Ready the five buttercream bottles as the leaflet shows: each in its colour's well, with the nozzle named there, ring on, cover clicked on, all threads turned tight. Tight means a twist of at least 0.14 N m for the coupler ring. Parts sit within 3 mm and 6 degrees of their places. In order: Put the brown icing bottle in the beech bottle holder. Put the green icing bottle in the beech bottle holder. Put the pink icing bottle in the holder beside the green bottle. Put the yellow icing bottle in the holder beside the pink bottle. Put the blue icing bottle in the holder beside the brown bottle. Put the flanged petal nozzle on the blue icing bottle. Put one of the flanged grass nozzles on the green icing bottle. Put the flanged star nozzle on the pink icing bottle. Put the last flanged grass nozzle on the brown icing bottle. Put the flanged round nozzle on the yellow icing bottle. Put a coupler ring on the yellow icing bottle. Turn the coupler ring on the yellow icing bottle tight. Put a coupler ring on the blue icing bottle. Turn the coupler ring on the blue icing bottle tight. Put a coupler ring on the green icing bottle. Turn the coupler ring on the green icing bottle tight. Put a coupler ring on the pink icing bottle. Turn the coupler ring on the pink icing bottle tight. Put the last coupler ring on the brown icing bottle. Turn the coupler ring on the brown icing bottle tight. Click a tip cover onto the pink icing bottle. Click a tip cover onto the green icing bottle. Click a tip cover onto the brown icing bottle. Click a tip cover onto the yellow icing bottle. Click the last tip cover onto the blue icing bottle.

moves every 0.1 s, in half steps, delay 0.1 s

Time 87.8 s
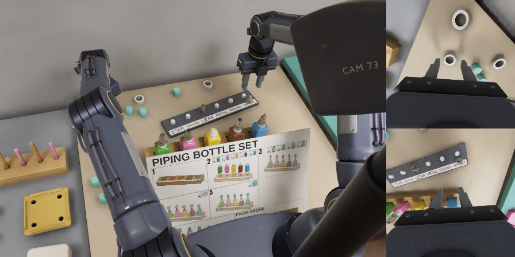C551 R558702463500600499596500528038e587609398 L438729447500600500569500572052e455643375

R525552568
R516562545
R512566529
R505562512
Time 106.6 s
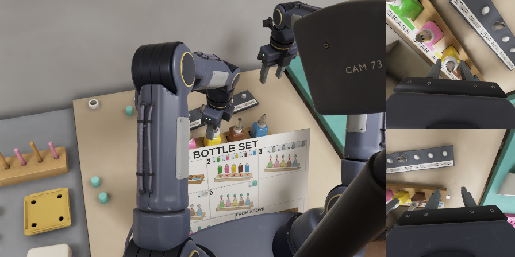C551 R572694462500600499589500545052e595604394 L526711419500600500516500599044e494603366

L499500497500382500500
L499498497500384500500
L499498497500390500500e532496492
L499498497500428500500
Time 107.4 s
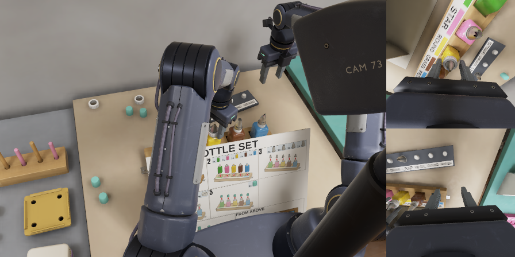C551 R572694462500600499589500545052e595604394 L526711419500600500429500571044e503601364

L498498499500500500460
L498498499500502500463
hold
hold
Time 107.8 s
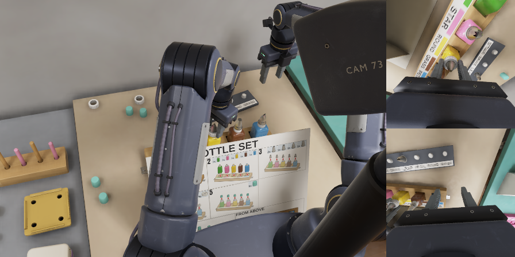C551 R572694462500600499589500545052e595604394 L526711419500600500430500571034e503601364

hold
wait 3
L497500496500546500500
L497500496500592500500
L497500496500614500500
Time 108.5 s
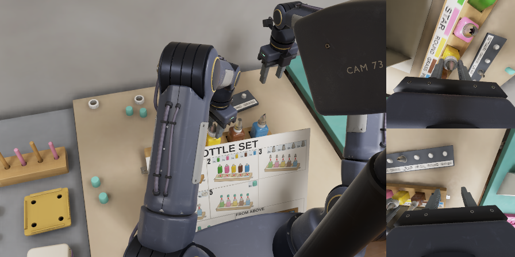C551 R572694462500600499589500545052e595604394 L526711419499600500455500589034e500601364

L497500496500616500500
L497500496500618500500e453516516
L497500496498618499500
L497500496498614499500
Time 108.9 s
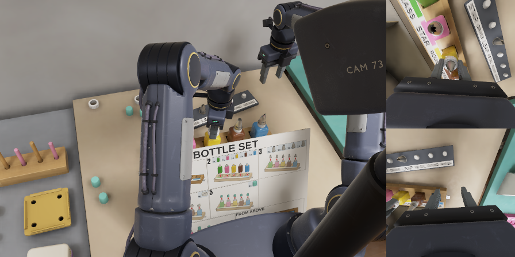C551 R572694462500600499589500545052e595604394 L526711419500600501536500593034e491604367

L497500496500616500500
L497500496500618500500
L496500495499618502500
L495500497499616502500
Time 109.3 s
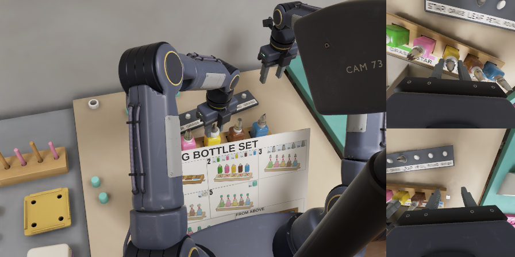C551 R572694462500600499589500545052e595604394 L526711419501600501593499536034e484607369

L495500497499616502500e466528513
L496500498499616502500
L496500498499614502500
L496500498499616502500
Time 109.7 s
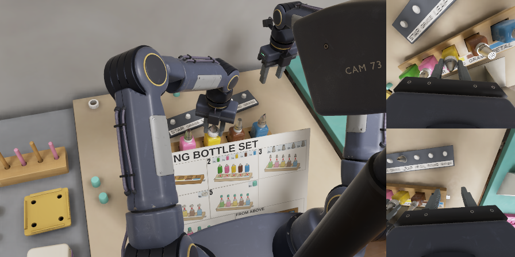C551 R572694462500600499589500545052e595604394 L525711419501600500585499447034e478612371

L496500498502618501500
L498500499502618501500e474528511
L498500499500618500500
L498500499500616500500
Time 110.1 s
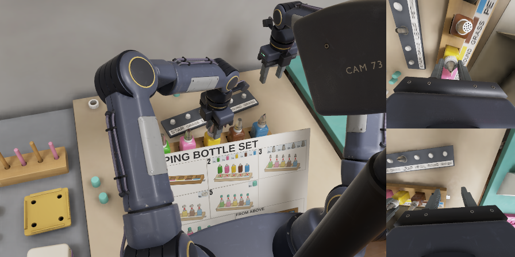C551 R572694462500600500589500545052e595604394 L525711419500600500528500404034e473617373

L498500499500618500500
L499500497502616501500
L501500498500618500500e482530508
L501500498500618500500
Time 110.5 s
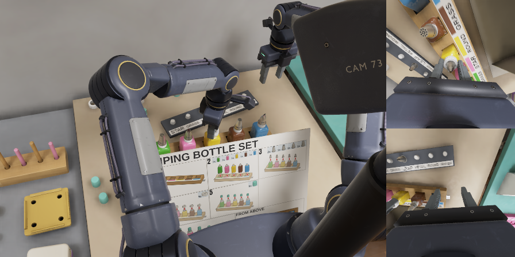C551 R572694462500600499589500545052e595604394 L525711419500600500447500415034e469622374

L499500497500618500500
L499500497500618500500e486528506
L499500497500608500510
L499500497499570502500
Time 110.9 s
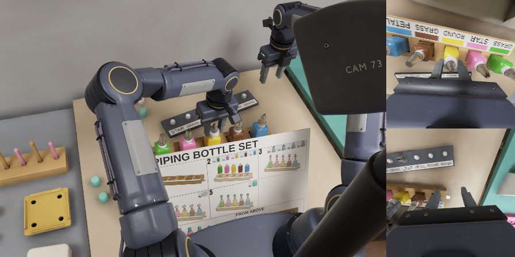C551 R572694462500600499589500545052e595604394 L526711420500600500402500481034e466627375

hold
hold
hold
L499498497500500500500
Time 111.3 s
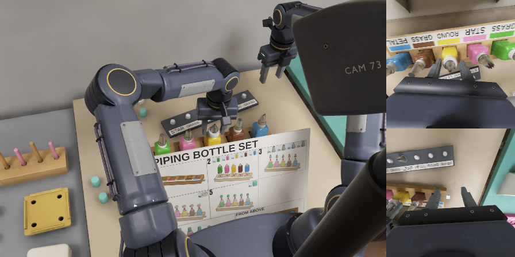C551 R572694462500600499589500545052e595604394 L525711419500600500400500493044e466627375

L499498497500492500500
L499498497500454500500
L501498498500412500500e508488498
L501498498500388500500
L499498497500382500500
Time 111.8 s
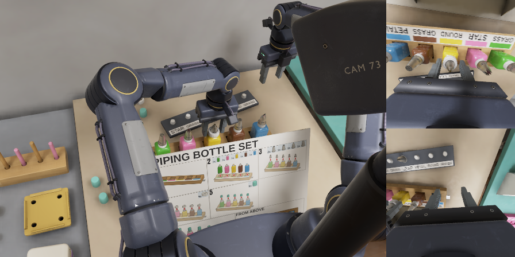C551 R572694462500600499589500545052e595604394 L525711419500600499417500445044e468625375

L499498497502382501500e514478496
L499498497502380501500
L499498497500384500500
L499498497500384500500
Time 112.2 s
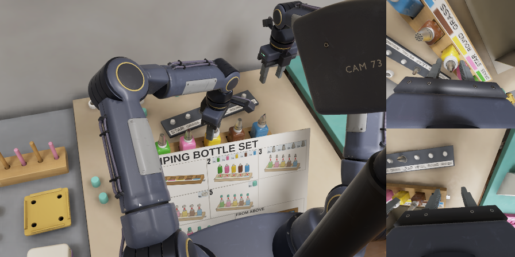C551 R572694462500600499589500545052e595604394 L525711419500600500486500401044e471619373

L499500497500384500500
L499498497500382500500e519482494
L499498497500382500500
L499498497500382500500
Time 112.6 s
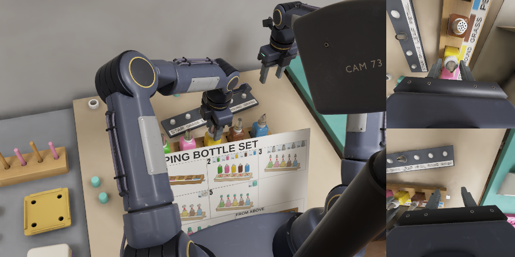C551 R572694462500600499590500545052e595604394 L525711419500600500555500417044e475615372

L499498497500384500500
L499498497500382500500
L499498497500384500500e523484494
L498498499502384501500
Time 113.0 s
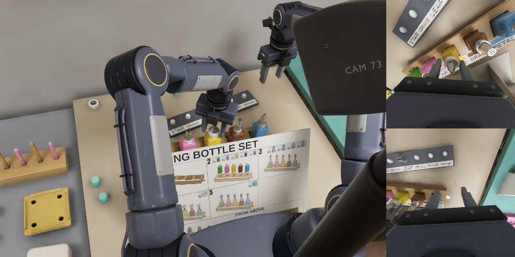C551 R572694462500600499589500545052e595604394 L526711419500600500600500495044e481610370

L498500499500382500500
L499498497500384500500
L499498497500384500500
L499498497502384501500e532486492
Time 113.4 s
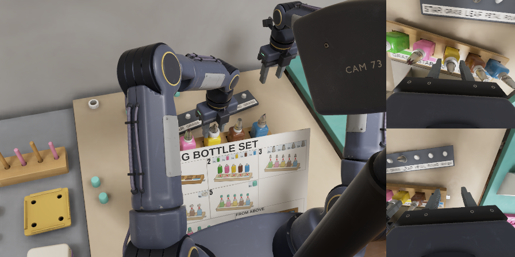C551 R572694462500600499589500545052e595604394 L525711419500600500578500563044e488606368

L499498497502382501500
L499498497500386500500
L499498497500384500500
L499498497500386500500
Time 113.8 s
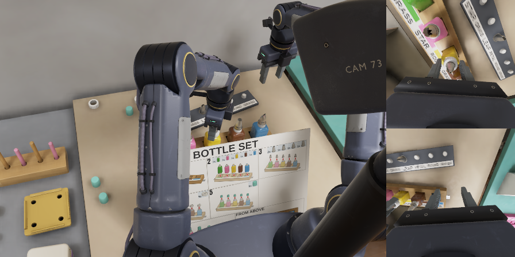C551 R572694462500600499589500545052e595604394 L525711419500600500505500600044e496603366

L499498497502384501500
L499498497502388501500e534494491
L499500497500430500500
L499500497501472498500
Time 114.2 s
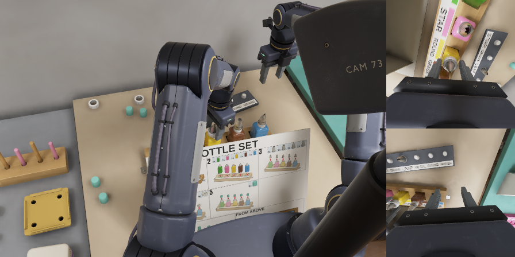C551 R572694462500600499589500545052e595604394 L526711419499600500433500574044e502601364

hold
L499498497500500500460
L499498497500502500460
L498498499500502500460
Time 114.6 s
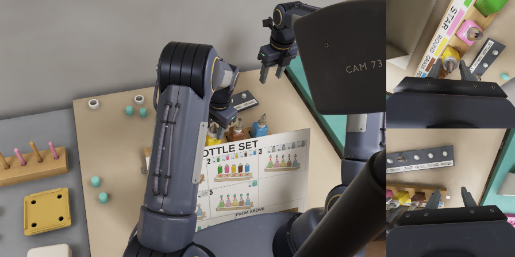C551 R572694462500600499589500545052e595604394 L526711419500600500429500571035e502601364

L498498499500500500465
hold
hold
hold
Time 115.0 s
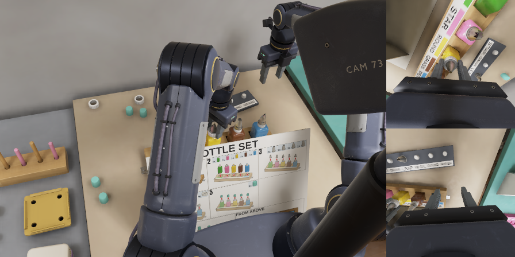C551 R572694462500600499589500545052e595604394 L526711419500600499429500571033e502601364

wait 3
L497498496502544501500
L497500496502586501500
L496500498500606500500
L496498498500608500500
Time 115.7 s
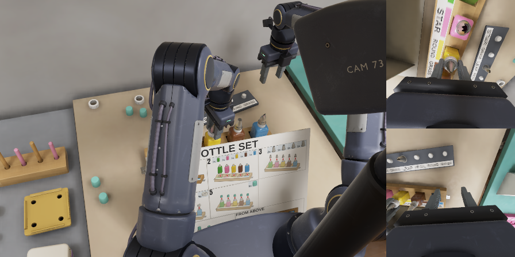C551 R572694462500600499589500545052e595604394 L526711419500600500470500595033e498602365

L496498498500608500500
L496500498500608500500
L499500497500610500500e461520513
L499500497500606500500
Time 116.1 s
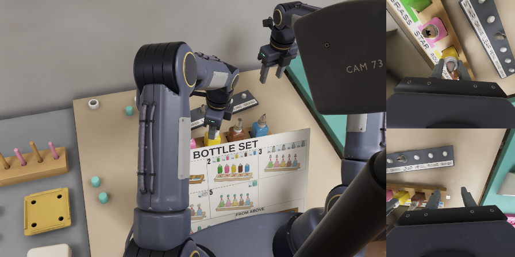C551 R572694462500600499589500545052e595604394 L525711419500600500545500589033e490605367

L499500497500608500500
L497500496500608500500
L497500496500608500500
L497500496499608502500e467524514
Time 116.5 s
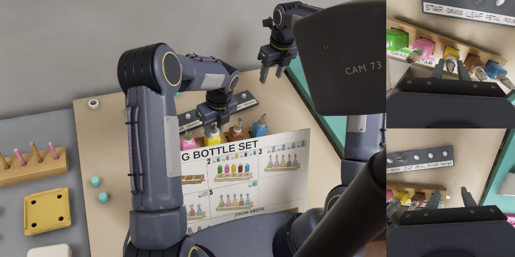C551 R572694462500600499589500545052e595604394 L526712419501600501597499524033e484608369

L497500496499608502500
L496500498499610502500
L496500498499608502500
L497500496499608502500
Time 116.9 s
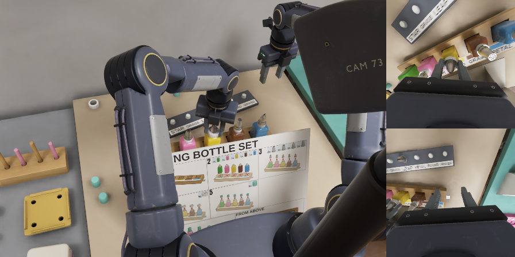C551 R572694462500600499589500545052e595604394 L526712419501600500590499457033e478612371

L497500496499608502500e476528510
L497500496500610500500
L496500498500608500500
L497500496502608501500
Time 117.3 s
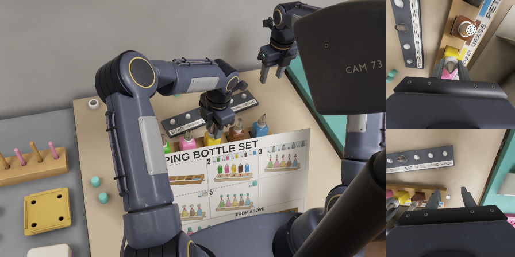C551 R572694462500600499589500545052e595604394 L526712419501600500535499406033e473617373

L499500497501610503500
L499500497501610503500e484528509
L498500499500606500500
L496500498500608500500
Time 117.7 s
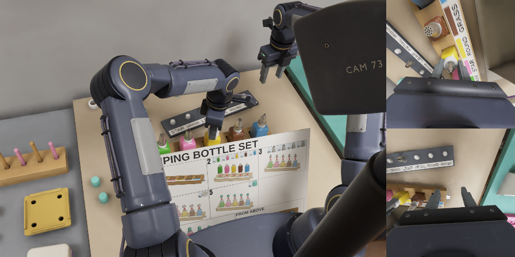C551 R572694462500600500589500545052e595604394 L526712419501600499452500412033e469622374

L496500498500606500500
L499500497502606501500
L499500497502580501500e490522506
L499500497500554500500
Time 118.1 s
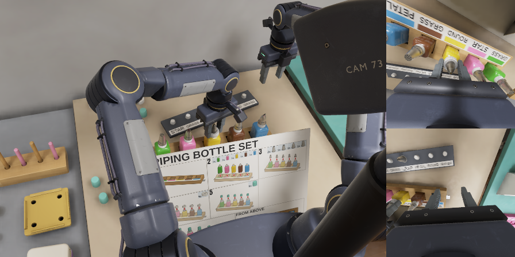C551 R572694462500600499589500545052e595604394 L526712419500600500411500454034e467626375

L496500498500530500500
hold
L498500495
hold
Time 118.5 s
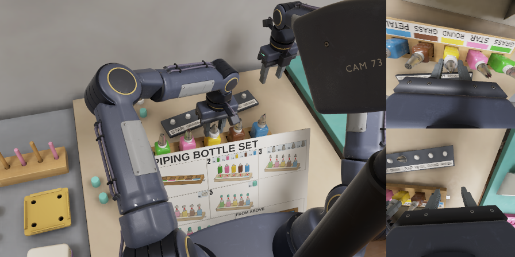C551 R572694462500600499589500545052e595604394 L526712420500600500406500466034e466627375

L498500495499502502513
hold
hold
hold
hold
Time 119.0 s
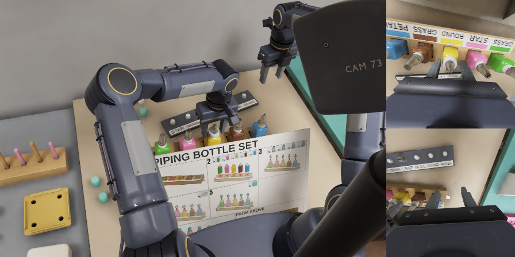C551 R572694462500600499589500545052e595604394 L525712419500600500406500467047e466627375

L501498498
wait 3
R476502514510500503500 L499470497500500500505
R452510533519500508500 L496440498500498500500
R429526548526500512500 L484424505499488497500
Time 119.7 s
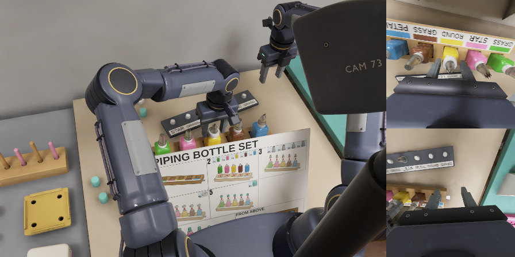C551 R569695465498600504589500545052e594605395 L526708419500600500406499467047e466624374

R422540556529502513500 L467432511495472497500
R412550562533500515500 L439454524491446495500
R414552563534500516500 L417480535490424493500
R415552561533500518500 L403496541490414490500e453516486
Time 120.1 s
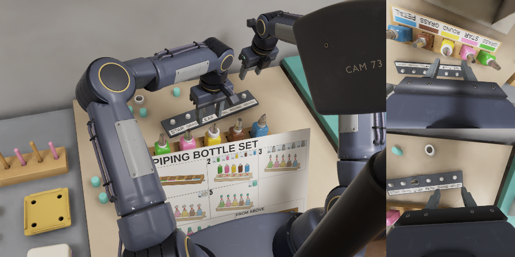C551 R553704476489597523590499544052e587611400 L517697423503600496418500443052e461620370

R414554563533500518500 L398498545491408488500e451520485
R418550560533500515500 L398502545491406486500e454520484
R422550556531500514500 L396502549494404486500e455518483
R430548549527500512500 L396502550498406483500
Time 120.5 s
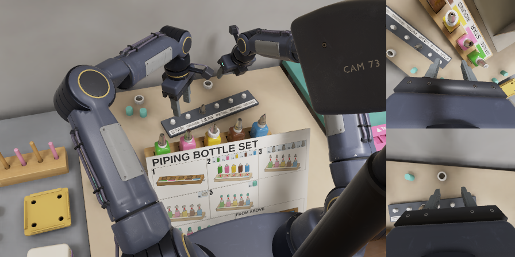C551 R535715489479587544590500544052e578623405 L496697432515599495471500404052e451623366

R441550541524500511500 L396504550500406484500
R465546527516502509500 L397504551503408486500
R484542512 L398502554506406485500
R498524504504500502500 L396500553509408487500
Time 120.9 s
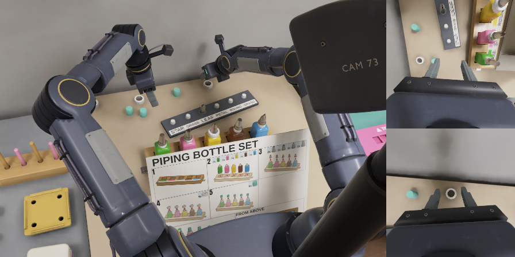C551 R525725497473579555590500544052e571634407 L474698444525596510537500407052e443625362

L391500555511406488500
L394500554512408491500
R501498498 L389504554514406491500e492510498
L393510551516410495500e499512506
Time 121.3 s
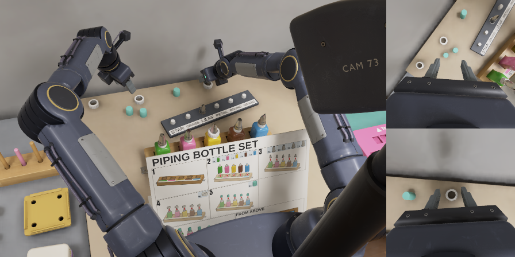C551 R525727497473579555590500544052e571635408 L452699455519593533587500450052e440626359

L396522546514414499500e508518515
L415536540513428500500
L426550533511438501500
L445562522508454502500
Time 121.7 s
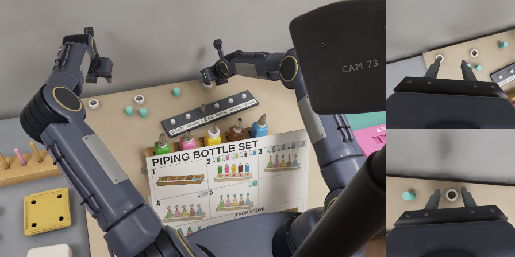C551 R525727497473579555590500544052e571635408 L431704464497588547600500506052e442631363

L465568515505468503500
L480574507505480503500
L491570504504488502500
L496560500
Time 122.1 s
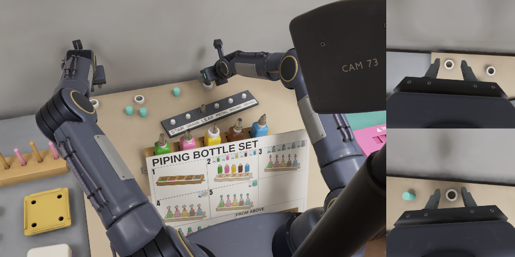C551 R525728497473579555590500544052e571635408 L423719468486587548596500527052e444639368

L501550498
L502530496
hold
L501498498
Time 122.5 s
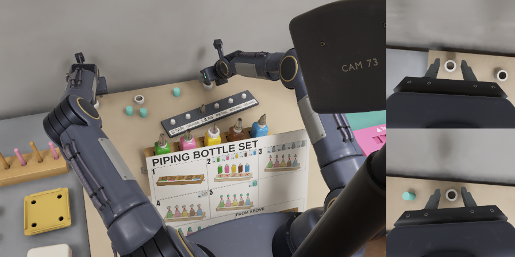C551 R525727497473579555590500544052e571635408 L423728468486586548596500528052e445644369

hold
hold
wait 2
L504496497
R504498497
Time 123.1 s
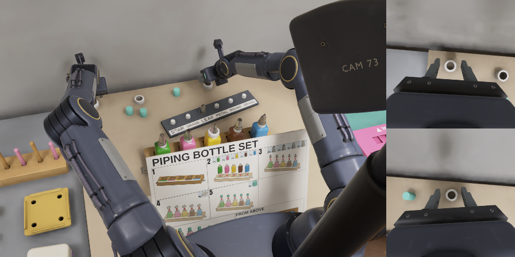C551 R525727497473579555590500544052e571635408 L423728468486586548596500528052e445644369

L504496497
hold
hold
hold
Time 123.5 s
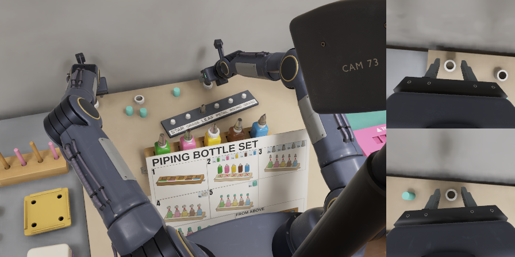C551 R525727497473579555590500544052e571635408 L423728468486586548596500528052e445644369

R502514496
R502528496
R502536496
R502528496
R502516496
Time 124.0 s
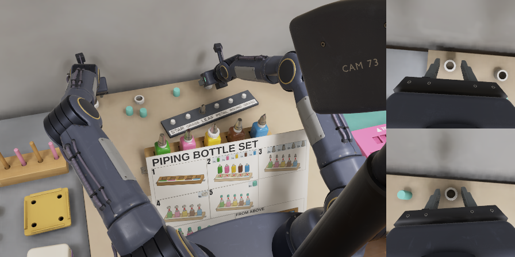C551 R525734497473579555590500544052e571640409 L423728468486586548596500528052e445644369

hold
hold
R501498498500500500460
R501498498500500500460
R501498498500500500460
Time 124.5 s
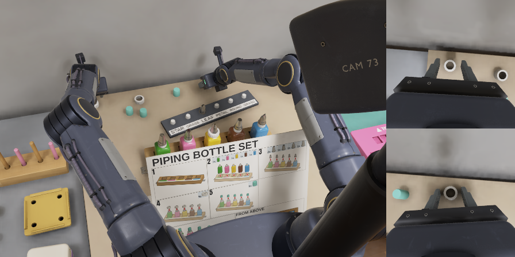C551 R525735497473579555590500544052e571640409 L423728468486586548596500528052e445644369

hold
R501498498500500500460
R501498498500500500490
R501498498500500500490
R502498496500500500490
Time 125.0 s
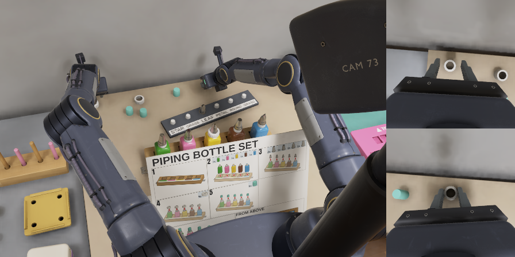C551 R525735497473579555590500544034e571640409 L423728468486586548596500528052e445644369

hold
hold
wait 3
R503470495
R506440489500504500500
